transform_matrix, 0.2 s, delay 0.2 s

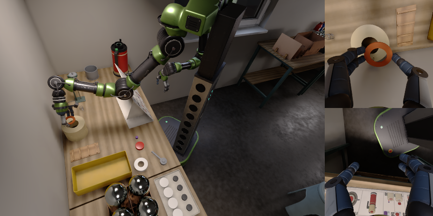R 224 -43 74, 0 0 -100, -94 33 0, 92, tips 0 -55 146, 12 54 147, -12 54 147. L 449 661 183, -3 -3 -100, -64 77 -1, 57, tips 0 37 145, 12 -37 146, -12 -37 147. Base. Camera -265 960 1041, 27 -61 -74, -85 -51 11
right matrix: -0.330 -0.944 -0.002 0.224 -0.944 0.330 -0.001 -0.043 0.001 0.002 -1.000 0.074; gripper: 0.092; thumb: 0.000 -0.055 0.146; index: 0.012 0.054 0.147; middle: -0.012 0.054 0.147
left matrix: -0.765 -0.644 -0.032 0.449 -0.643 0.765 -0.035 0.661 0.047 -0.006 -0.999 0.183; gripper: 0.057; thumb: 0.000 0.037 0.145; index: 0.012 -0.037 0.146; middle: -0.012 -0.037 0.147
base: 0.000 0.000 0.000

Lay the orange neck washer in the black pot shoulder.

right matrix: -0.330 -0.944 -0.002 0.223 -0.944 0.330 0.000 -0.043 0.001 0.002 -1.000 0.074; index: 0.012 0.054 0.146
left matrix: -0.880 -0.474 -0.038 0.526 -0.473 0.881 -0.033 0.581 0.049 -0.011 -0.999 0.224; gripper: 0.043; thumb: 0.000 0.032 0.145; index: 0.012 -0.033 0.146; middle: -0.012 -0.033 0.146
